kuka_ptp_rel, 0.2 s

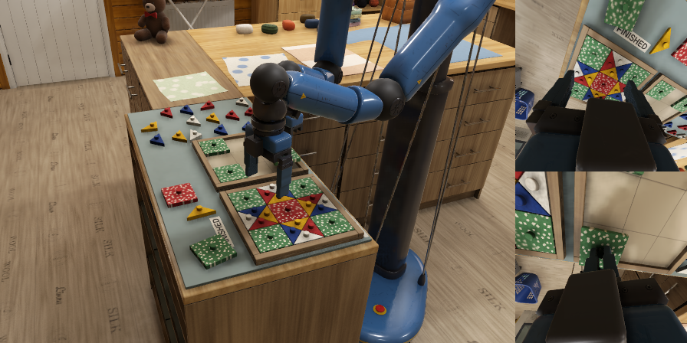R joints -22 0 115 -1 -115 19, 394 -89 952, 0 -1 -100, 6 -100 1, 12. L joints -10 39 76 0 -114 10, 632 118 1052, 0 0 -100, 0 -100 0, 94. Torso joints 776. Base. Camera 1186 752 1610, -54 -65 -54, -77 63 2

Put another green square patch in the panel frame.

R: PTP_REL {A1 0.16, A2 -0.84, A3 -0.89, A4 0.19, A5 1.93, A6 -0.32}
R: GRIP(0.4)
